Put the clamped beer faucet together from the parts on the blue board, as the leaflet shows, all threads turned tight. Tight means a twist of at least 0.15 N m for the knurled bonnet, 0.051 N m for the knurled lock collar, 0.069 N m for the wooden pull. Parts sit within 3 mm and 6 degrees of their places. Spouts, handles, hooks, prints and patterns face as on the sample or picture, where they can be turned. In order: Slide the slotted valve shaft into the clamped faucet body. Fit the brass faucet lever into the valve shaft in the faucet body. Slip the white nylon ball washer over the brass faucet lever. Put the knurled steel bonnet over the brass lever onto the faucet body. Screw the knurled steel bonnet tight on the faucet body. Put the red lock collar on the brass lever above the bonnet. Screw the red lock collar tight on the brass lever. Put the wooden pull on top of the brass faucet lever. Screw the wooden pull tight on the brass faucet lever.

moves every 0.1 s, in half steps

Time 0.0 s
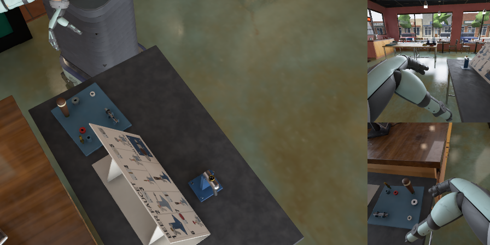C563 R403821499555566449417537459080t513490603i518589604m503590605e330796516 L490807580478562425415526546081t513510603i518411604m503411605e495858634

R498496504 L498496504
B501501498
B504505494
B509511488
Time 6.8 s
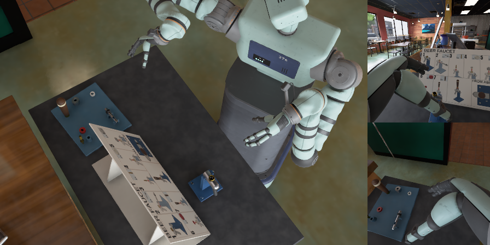C563 R466821478457566439449538577080t513490603i520589604m505590605e473796553 L557807402423562512535526590081t513510603i518411604m503411605e612858404

R500498502492508497500
R496502500479520494500
R492506499467534491500
R486510497455548486500
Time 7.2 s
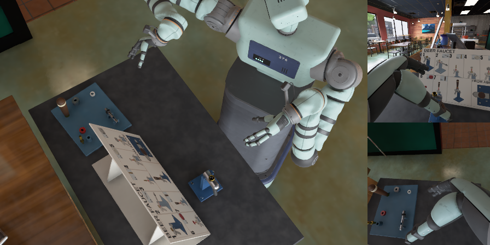C563 R463822477448557437467555577080t513490603i520589604m505590605e473797553 L557807402423562512535526590081t513510603i518411604m503411605e612858404

R482514497444562480500
R478518498434576475500
R476522496426586472500
R474528496419596468500
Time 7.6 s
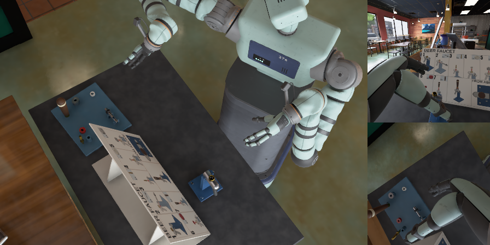C563 R457827477422539451520589541080t513490603i520589604m505590605e473802555 L557807402423562512535526590081t513510603i518411604m503411605e612858404

R471534494415604465500
R473536490412608459500e503526512
R473538486410610455500e505526514
R472540482410610451500e507526513
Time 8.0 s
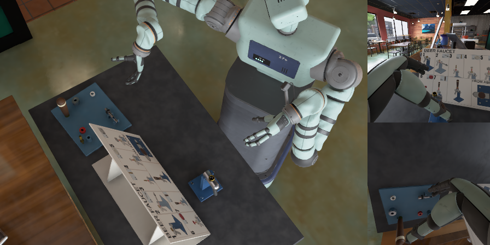C563 R449837475413549495545574450080t513490603i520589604m505590605e474808557 L557807402423562512535526590081t513510603i518411604m503411605e612858404

R474540476409608447500e505532516
R474534472411604445500e509534513
R471528468413596445500e509532515
R469522468415586445500e509534513
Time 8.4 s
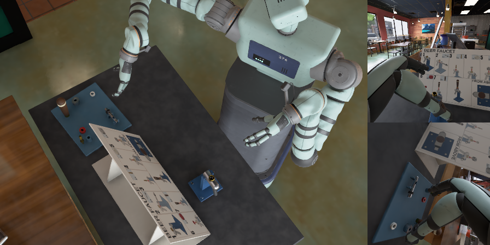C563 R443845469446584507500509400080t513490603i520589604m505590605e475814560 L557807402423562512535526590081t513510603i518411604m503411605e612858404

R470516472421576446500e509528511
R470512476428566448500e509528509
R472506480434556453500e509526509
R477502484442546458500e509522511
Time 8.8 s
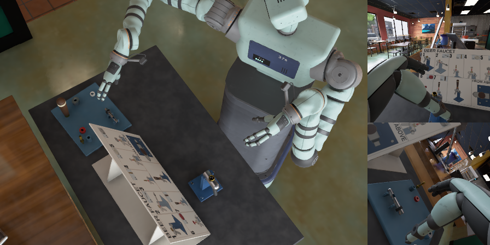C563 R438849463479595477449470419080t513490603i520589604m505590605e477819563 L557807402423562512535526590081t513510603i518411604m503411605e612858404

R481498489451536466500e506520504
R485496493462526473500e506518506
R492498497472518480500e504510504
R496498498483512487500e502504504
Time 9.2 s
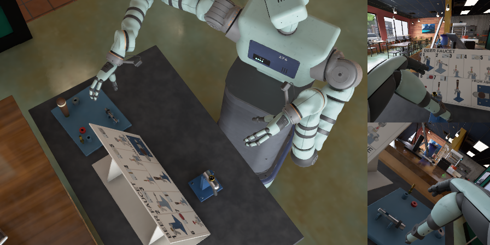C563 R435849461491589456429463440080t513490603i520589604m505590605e479823564 L557807402423562512535526590081t513510603i518411604m503411605e612858405

hold
R502496500
hold
hold
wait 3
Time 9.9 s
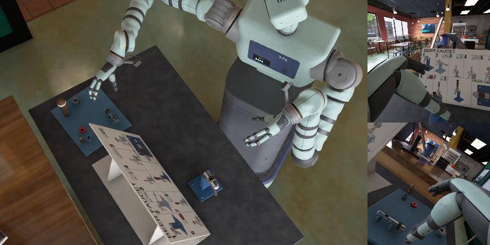C563 R434849460491589455428463441080t513490603i520589604m505590605e479823564 L557807402423562512535526590081t513510603i518411604m503411605e612858404

R506492502
hold
hold
hold
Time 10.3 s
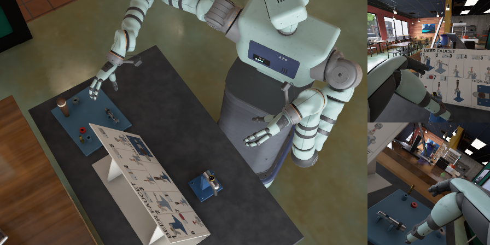C563 R435849461491589455428463441080t513490603i520589604m505590605e479823565 L557807402423562512535526590081t513510603i518411604m503411605e612858404

R500516502494500500500t500504501i500492501m500495500
R500536504490498501500t500510501i500487501m500489500
R500546504488496501500t500511501i500486501m500488500
R500548502488496501500t500513500i500489500m500488500
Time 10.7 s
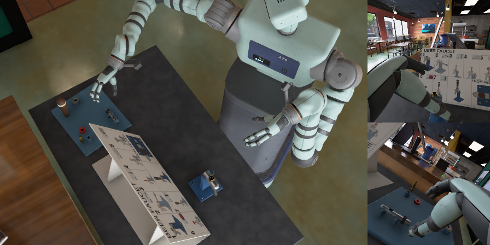C563 R434857461492585448429458443065t513499605i520575606m505579605e481830566 L557807402423562512535526590081t513510603i518411604m503411605e612858404

R502544498492498501500t500511500i500489500m500488500
R502538494494498500500t500512500i500489500m500488500
R501530490t500513500i500489500m500488500
R501524486t500511500i500495500m500489500
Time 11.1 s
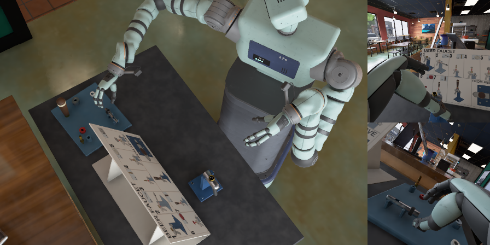C563 R434866459492583445430456443037t513514605i520563606m505565605e483838564 L557807402423562512535526590081t513510603i518411604m503411605e612858404

R501522486t500509500i500494500m500495500
R501518488t500503500m500496500
R501514490t500499500i500498500m500499500
R501508492t500504499i500496499m500495499
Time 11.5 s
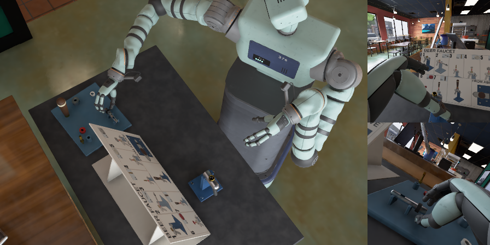C563 R434870456492583445430456443028t513518605i520559606m505560605e483843561 L557807402423562512535526590081t513510603i518411604m503411605e612858404

R502502496t500502500m500498500
Rt500505500i500494500m500495500
Rt500504500m500496500
Rt500504500i500496500m500495500
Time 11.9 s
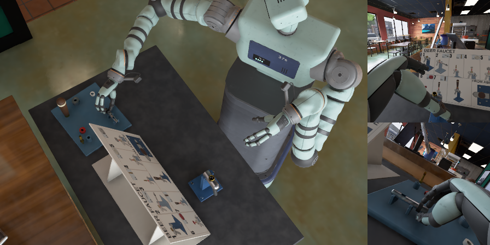C563 R433871456492583445430456443018t513523604i520553605m505554605e483844560 L557807402423562512535526590081t513510603i518411604m503411605e612858404

Rt500504500i500495500m500495500
Rt500504500i500495500m500495500
Rt500504500i500497500m500495500
R502496500500498500500t500499500i500500499m500495500
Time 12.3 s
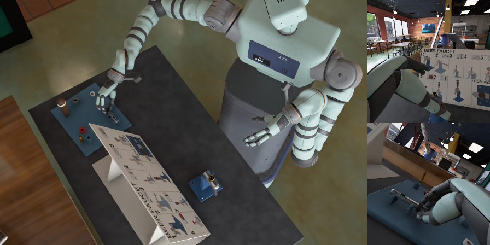C563 R433871456492583445430456443012t513525605i520551606m505549605e483844560 L557807402423562512535526590081t513510603i518411604m503411605e612858404

Rt500499500i500501499m500495500
Rm500497500
Rt501512497i499495499m500498498
Rt502520494i498490498m500495497
